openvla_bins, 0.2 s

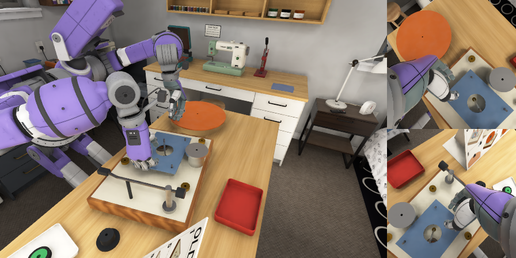R -116 69 597, 15 30 94, -2 95 -30, 32, tips 15 23 124, 21 70 125, 4 71 125, -12 71 122. L -74 -50 767, -21 98 -7, -42 -15 -90, 32, tips 15 -23 124, 21 -70 125, 4 -70 125, -13 -71 122. Base. Camera 1423, 3 -83 -56

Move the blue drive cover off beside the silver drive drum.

124 137 136 137 141 143 87 128 128 128 128 128 128 128 128 128 128 128 128 129 142 129 124 98 121 86 128 128 128 128 128 128 128 128 128 128 128 128 128 128 128
